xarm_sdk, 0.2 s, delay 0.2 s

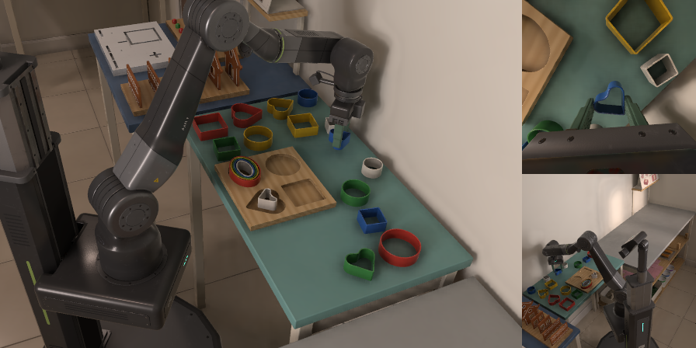R 505 369 50, 0 0 -100, 23 97 0, 50. Base. Camera 480 -819 877, -11 76 -64, 98 18 4
arm.set_servo_cartesian([505.2, 369.5, 49.6, 179.9, 0.2, 166.6])
arm.set_gripper_position(388)
base.move(0.0, 0.0, 0.0)

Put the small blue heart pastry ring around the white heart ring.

arm.set_servo_cartesian([482.3, 332.2, 74.0, 180.1, -0.3, 194.6])
arm.set_gripper_position(326)
